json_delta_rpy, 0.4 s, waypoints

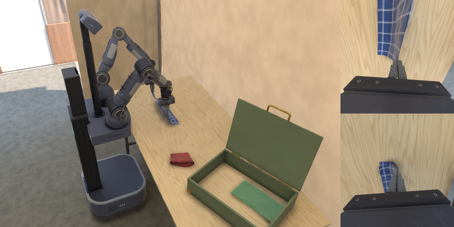R 421 -168 121, 4 -1 -100, -100 2 -4, 2. L 430 143 121, 5 0 -100, -100 2 -5, 2. Base. Camera -261 -1793 1387, 32 74 -59, 92 -40 0

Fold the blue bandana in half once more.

{"right": {"position": {"x": -58.9, "y": 1.8, "z": -64.9}, "rotation": {"roll": -0.1, "pitch": -5.9, "yaw": -0.1}, "grip": 0.00}, "left": {"position": {"x": -58.8, "y": 1.9, "z": -65.8}, "rotation": {"roll": -0.3, "pitch": -6.0, "yaw": 0.0}, "grip": 0.00}, "base": {"forward": 0.0, "left": 0.4, "turn_left": 0.0}}
